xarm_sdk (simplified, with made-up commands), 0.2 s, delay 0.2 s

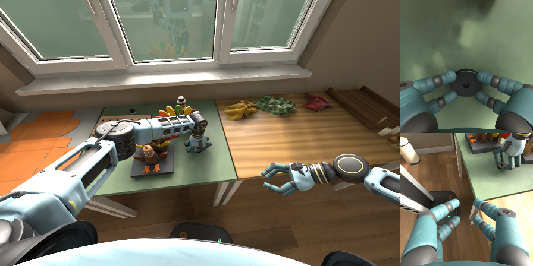R 323 -231 134, 2 73 -68, 100 -1 2, 23, tips 19 -20 131, 19 20 131, -19 20 131, -19 -20 131. L 522 52 -4, 0 0 -100, 41 -91 0, 28, tips 19 22 109, 19 -22 108, -19 -23 109, -19 23 109. Base. Camera 129 5 633, 62 6 -78, 9 -100 0
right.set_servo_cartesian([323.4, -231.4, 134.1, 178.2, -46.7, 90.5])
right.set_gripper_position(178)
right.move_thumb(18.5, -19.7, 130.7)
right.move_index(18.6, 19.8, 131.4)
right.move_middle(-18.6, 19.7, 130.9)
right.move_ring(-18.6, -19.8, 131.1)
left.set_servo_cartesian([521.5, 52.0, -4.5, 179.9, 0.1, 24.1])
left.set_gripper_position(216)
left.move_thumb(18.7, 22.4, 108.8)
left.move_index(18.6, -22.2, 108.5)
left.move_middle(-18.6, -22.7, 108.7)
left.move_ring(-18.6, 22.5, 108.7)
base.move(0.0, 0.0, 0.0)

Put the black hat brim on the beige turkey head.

right.set_servo_cartesian([323.6, -231.5, 134.0, 178.2, -46.7, 90.6])
right.set_gripper_position(177)
right.move_thumb(18.5, -20.1, 130.7)
right.move_index(18.6, 20.5, 130.5)
right.move_middle(-18.6, 19.3, 130.9)
right.move_ring(-18.6, -19.3, 131.2)
left.set_servo_cartesian([521.1, 51.8, 11.0, 180.0, 0.1, 24.1])
left.set_gripper_position(104)
left.move_thumb(18.7, 19.4, 106.8)
left.move_index(18.6, -17.1, 106.6)
left.move_middle(-18.6, -16.6, 105.6)
left.move_ring(-18.6, 19.2, 107.5)
